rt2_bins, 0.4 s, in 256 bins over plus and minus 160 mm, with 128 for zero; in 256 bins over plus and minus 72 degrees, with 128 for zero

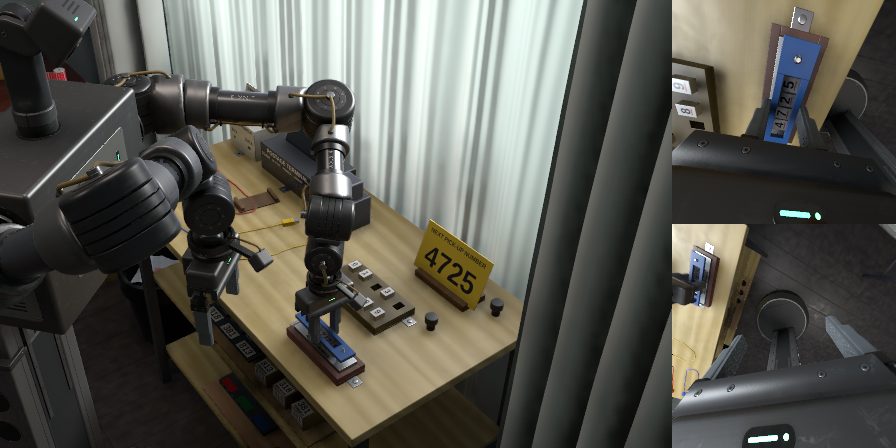R 372 -108 332, 0 0 -100, 0 -100 0, 110. L 475 161 59, 0 0 -100, -66 -75 0, 36. Base. Camera 751 -957 1164, -18 79 -59, 97 22 0

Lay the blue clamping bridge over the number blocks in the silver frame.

0 128 128 128 128 128 128 0 128 128 126 128 128 128 255 128 128 128
